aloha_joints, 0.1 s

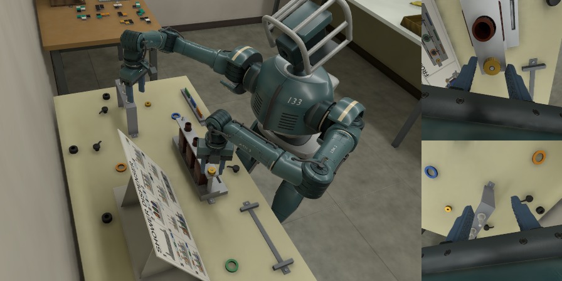R joints 100 74 -74 100 -82 115 -81, 400 -410 231, 1 0 -100, 95 33 0, 62. L joints 96 11 -86 96 96 -95 -52, 402 -25 142, 0 0 -100, -67 74 0, 47. Torso joints 293. Base. Camera 1007 421 995, -57 -44 -69, -67 73 9
[1.676, 0.200, -1.493, 1.677, 1.682, -1.657, -0.915, 0.43, 1.741, 1.293, -1.284, 1.753, -1.437, 2.000, -1.409, 0.57, 0.293, 0.000, 0.000, 0.000]

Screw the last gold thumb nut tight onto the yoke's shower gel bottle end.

[1.679, 0.201, -1.491, 1.679, 1.685, -1.659, -0.913, 0.43, 1.741, 1.293, -1.284, 1.753, -1.437, 2.000, -1.409, 0.57, 0.293, 0.000, 0.000, 0.000]
